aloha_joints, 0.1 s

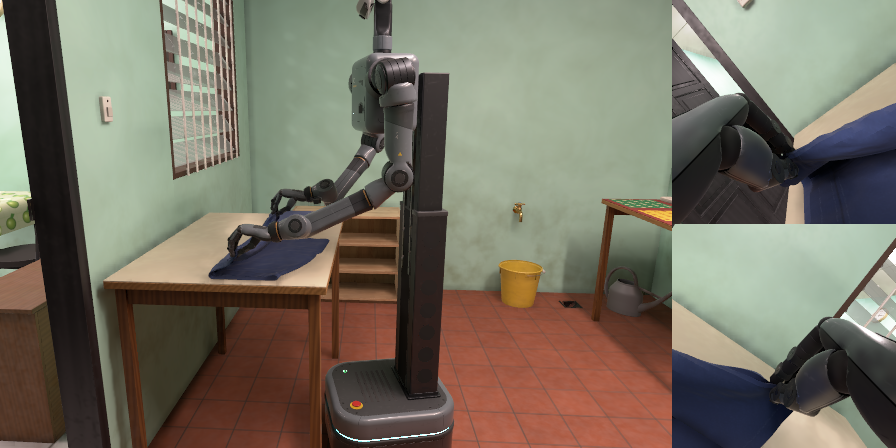R joints -22 41 -41 96 -86 -50 127, 408 -239 126, 61 -13 -78, 76 -18 62, 0, tips 16 37 124, 24 53 126, 6 53 125, -13 47 120. L joints -11 -2 -12 75 -24 11 19, 547 148 84, 60 -14 -79, -77 18 -62, 0, tips 17 -38 124, 24 -54 126, 6 -54 125, -13 -48 121. Torso joints 850. Base. Camera 461 1630 520, -15 -96 -23, -99 16 0
[-0.186, -0.030, -0.204, 1.303, -0.426, 0.186, 0.338, 0.00, 0.017, -0.038, 0.124, 0.024, -0.054, 0.126, 0.006, -0.054, 0.125, -0.013, -0.048, 0.121, -0.388, 0.708, -0.717, 1.678, -1.503, -0.870, 2.223, 0.00, 0.016, 0.037, 0.124, 0.024, 0.053, 0.126, 0.006, 0.053, 0.125, -0.013, 0.047, 0.120, 0.850, 0.000, 0.000, 0.000]

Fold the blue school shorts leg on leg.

[-0.208, -0.034, -0.197, 1.294, -0.423, 0.223, 0.324, 0.00, 0.023, -0.076, 0.104, 0.022, -0.030, 0.113, 0.006, -0.041, 0.119, -0.012, -0.048, 0.121, -0.401, 0.700, -0.752, 1.631, -1.571, -0.912, 2.295, 0.00, 0.022, 0.076, 0.104, 0.022, 0.028, 0.114, 0.006, 0.041, 0.118, -0.012, 0.047, 0.120, 0.851, 0.000, 0.000, 0.000]
